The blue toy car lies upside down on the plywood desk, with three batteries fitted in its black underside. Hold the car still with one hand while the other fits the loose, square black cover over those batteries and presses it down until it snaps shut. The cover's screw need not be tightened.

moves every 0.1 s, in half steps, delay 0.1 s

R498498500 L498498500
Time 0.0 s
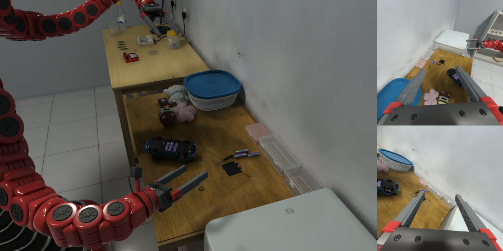C538 R507640384573507568564458436080e410636352 L484591512556550433429487431080e403576542

L498496500e508506499
Le518518494
Le523526492
Le525530492
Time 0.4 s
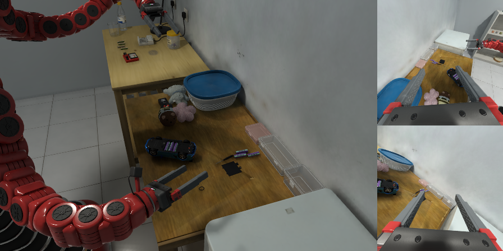C538 R507640384573507568564458436080e409636352 L484591513556550434429488431080e404577541

Le526532496
hold
Le518524500
hold
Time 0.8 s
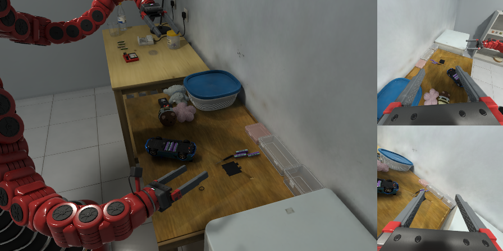C538 R507641384573507568564458436080e409636352 L484591513556550434429488431080e407582540

Le515520507
L498498498
Le511516511
hold
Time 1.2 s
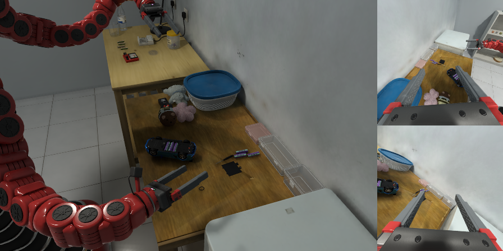C538 R507641384573507568564458436080e409636352 L484591513556550434429488431080e409585541

hold
Le501506508
Le501504510
Re502500502 Le499504512
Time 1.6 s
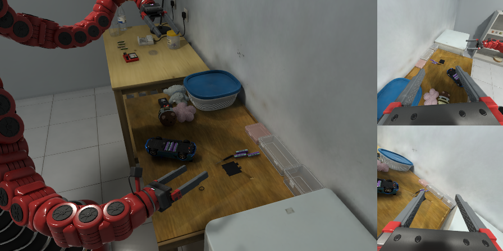C538 R507640384573507568564458436080e409636352 L484591513556550433429487431080e410586542

Re502498502 Le497502512
Re504492504 Le495498512
Re505488506 Le493498513
R498498500500500500488e505486508 L498500498e493498509
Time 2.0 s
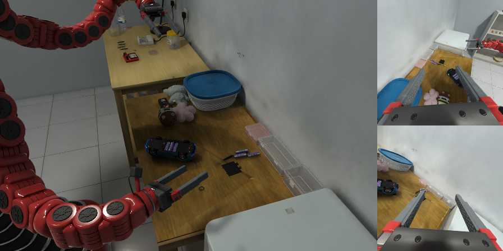C538 R507641384573507568564458436080e409637352 L484591512556550433429488431080e410586542

R509504511499504506500e505486514 L492516483502494500500e497528486
R521512528499508514500e508484523 L487538463504488502500e478552480
R536522549498516526500 L478570436508482505500
R546530564497520534500 L470602408513476509500e433596446
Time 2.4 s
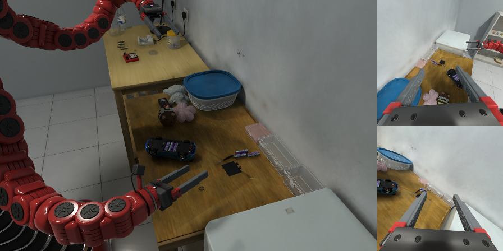C538 R509642386574510566564460434068e410636353 L484592512558549435431487429080e409588541

R555534573495526539500 L460624383517472511500
R555534579494526541500 L457628373517472511500
R555536581494528543500 L454626372515472511500
R555536581494528543500 L457622381513474509500
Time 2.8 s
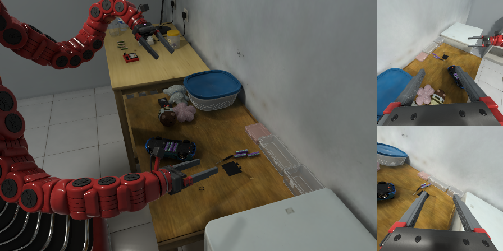C538 R517648397577527558563472428068e413632358 L479609498565556448443490418080e400602533

R555530581496528541500 L462614393511474507500e441578405
R553524576495526537500e572440566 L465606401511476507500e457588379
R553522574495526537500e575450580 L465602405508474505500e467594354
R553524574493526537500e581458597 L466604407508474505500e463598333
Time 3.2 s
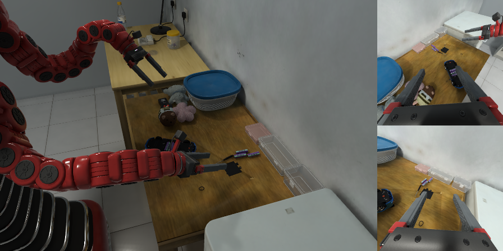C538 R525654408576544547559484421068e423624365 L474627482569562461455494411080e390614519

R555534577494528541500e587462621 L466610411507472505500e453592328
R557548579492530543500 L466618415507472507500e441584333
R557562579494530543500 L465624421507474507500e434574345
R551576578493528539500 L468628429508478505500e431564360
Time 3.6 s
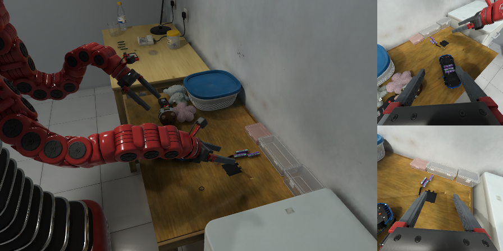C538 R534659419571560537551493414068e435618380 L469643468571565474468496405080e383628494

R541584573495524535500e582458673 L470622438508482505500e433554373
R526586566495520531500e574456652 L473610448506486503500e440542387
R513572555494514525500e563454621 L478586460506490501500e453528406
R504546540e543460582 L486554475
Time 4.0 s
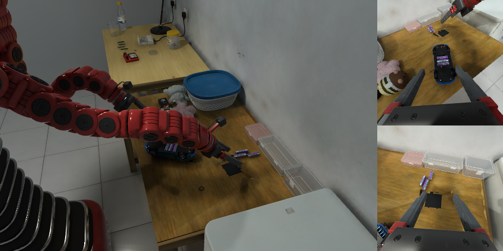C538 R542672428564572528540500408068e448613403 L465661459572568482477499403080e373637474

hold
L495508494502498500500
R496500504 L498500498
R498498502498500500500
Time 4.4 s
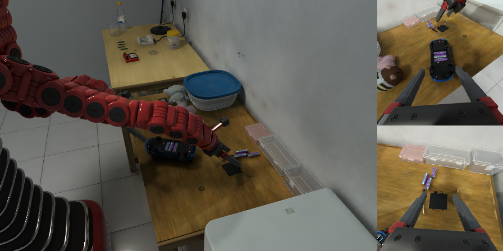C538 R543676432561575526539500408068e453609412 L464667457572568485479500402080e369639467

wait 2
R498496498
hold
R496494498 L498496500
R496492498
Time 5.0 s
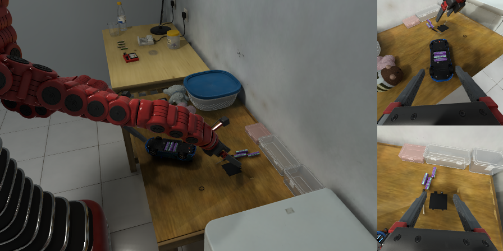C538 R543676432561575525539500408068e453609413 L464667456572568485480500402080e369639466

hold
hold
hold
hold
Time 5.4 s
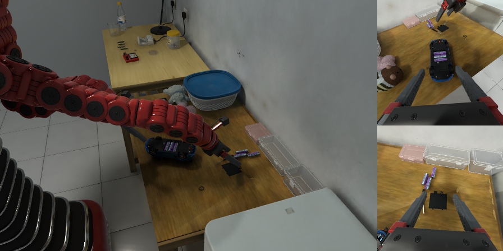C538 R543675432561575525539500408068e453609413 L464667456572568485480500402080e369639466

R498516500 L498518500e495504488
R498534502 L498540498498498500500e488508475
R498552502500498500500 L496562498e483512465
R498558504 L496572498e483514461
R498554502 L498566498e487510461
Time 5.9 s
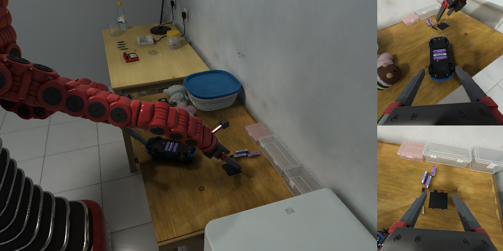C538 R542680432560576525539500408068e454610413 L464671456571568485480500402080e368640464

R496546504 L496558498e491508465
R496534500 L498534500e496502474
R496524500 Le499500484
R498510500
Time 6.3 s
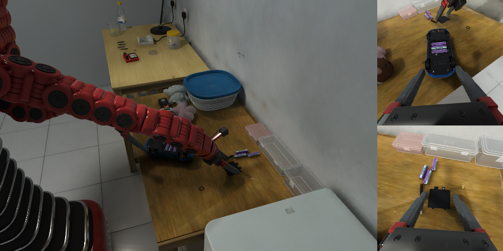C538 R543688433560576526539500408068e457612412 L464680456572568485480499402080e366642459

R498504500 L498502498
hold
hold
R496502500
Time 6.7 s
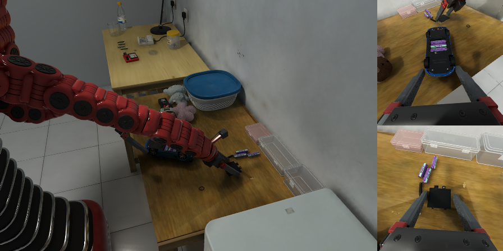C538 R543689433561575526539500408068e458612411 L464681456572568485480500402080e366641457

hold
hold
hold
R496502500500500500460 L500498500500500500492
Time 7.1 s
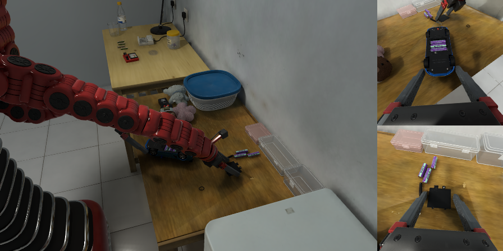C538 R543689433561575526539500408068e459612411 L464682456572568485480500402080e366641457

R496502500500500500460
R496502500500500500460
R496502500500500502490
R496502500500500502490
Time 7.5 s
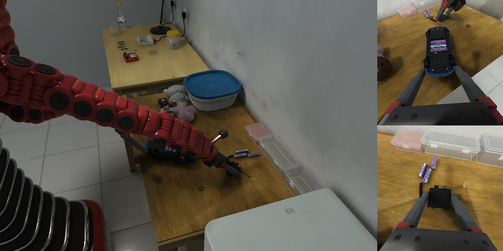C538 R543689433561575526539500408060e458612411 L464682456572568485480500402078e366641457

R496502500500500502490 L498498500500500500492
hold
hold
hold
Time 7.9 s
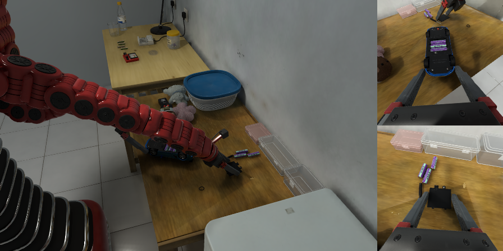C538 R543689433560575526539500408060e459611411 L464682456572568485480500402078e366641457

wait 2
R490486497500498500500
R483470491500494500500
R464462481500482500500e449530470
R451458470500470498500e444540435
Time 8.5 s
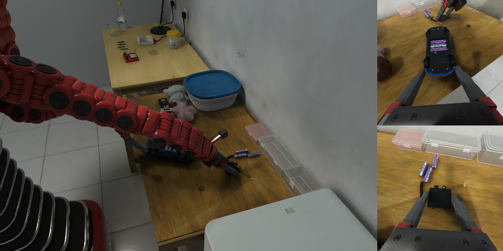C538 R542688432560576527540501409060e457612412 L464682456572568485480500402078e366641458

R428472462500458500500 L498498500
R418482459500450500500
R410490458502446500500
R404494456502444500500 L500498500
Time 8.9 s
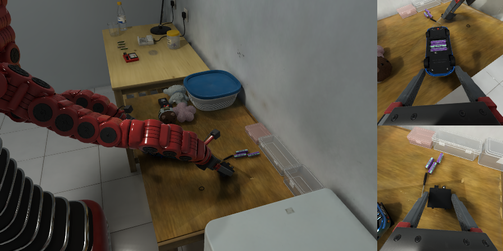C538 R533684427554576536557499418060e448618401 L464682456572568485480500402078e366641457

R402496458504444502500
R404494464504446502500
R406496478504446502500 L498498500
R405498492502446502500
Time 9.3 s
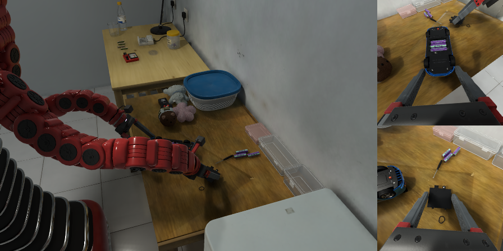C538 R519684421542576550577499436060e441624385 L464682456572568485480500402078e366641457

R406498506502446500500
R407500514502448500500
R413504516502452502500
R425508513502458502500
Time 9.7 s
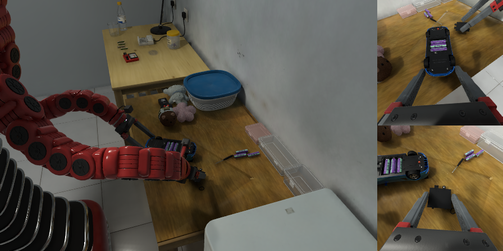C538 R506684421528576559591499458060e437626378 L464682456572568485480500402078e366641457

R445518509500468502500
R464528505
R482530504
R492524503500496500500
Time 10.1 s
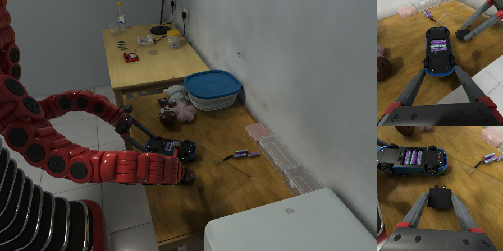C538 R498687423518575563596500473060e436627376 L464682456572568485480500402078e366641457

hold
hold
R496502500
hold
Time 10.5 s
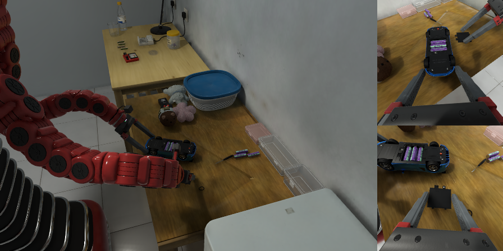C538 R497689423517575564597500474060e437628377 L464682456572568485480500402078e366641457

hold
R496500500496500502510
R496498500490500503508
R496496500476500506500
R500496502465500509500
R500496502455500512500
